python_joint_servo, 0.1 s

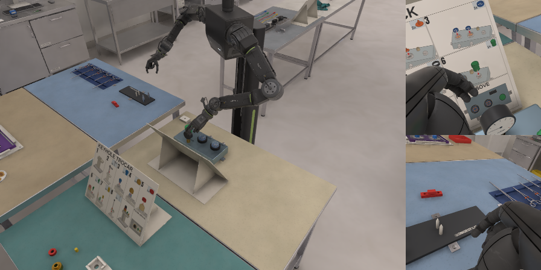R joints -2 80 -35 119 15 -34 108, 440 -331 220, 22 41 -88, 88 -47 0, 32, tips 13 8 104, 13 70 105, 5 37 62, -8 34 55, -18 33 50. L joints -20 61 -24 120 0 -39 100, 388 276 154, 20 -41 -89, -90 -44 0, 60, tips 12 -3 105, 20 -75 106, 5 -76 105, -8 -34 55, -18 -33 50. Torso joints 921. Base. Camera 799 1450 1154, -29 -71 -64, -92 39 -2
right.servo_j([-0.028, 1.388, -0.612, 2.074, 0.254, -0.597, 1.889])
right.gripper.move(0.032)
right.move_thumb(0.013, 0.008, 0.104)
right.move_index(0.013, 0.070, 0.105)
right.move_middle(0.005, 0.037, 0.062)
right.move_ring(-0.008, 0.034, 0.055)
right.move_little(-0.018, 0.033, 0.050)
left.servo_j([-0.346, 1.065, -0.418, 2.092, 0.002, -0.675, 1.749])
left.gripper.move(0.060)
left.move_thumb(0.012, -0.003, 0.105)
left.move_index(0.020, -0.075, 0.106)
left.move_middle(0.005, -0.076, 0.105)
left.move_ring(-0.008, -0.034, 0.055)
left.move_little(-0.018, -0.033, 0.050)
torso.move(0.921)
base.move(0.000, 0.000, 0.000)

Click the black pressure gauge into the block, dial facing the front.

right.servo_j([-0.028, 1.388, -0.612, 2.074, 0.254, -0.598, 1.888])
right.move_index(0.013, 0.071, 0.105)
right.move_little(-0.018, 0.033, 0.049)
left.servo_j([-0.732, 1.210, -0.141, 2.190, -0.117, -0.582, 1.944])
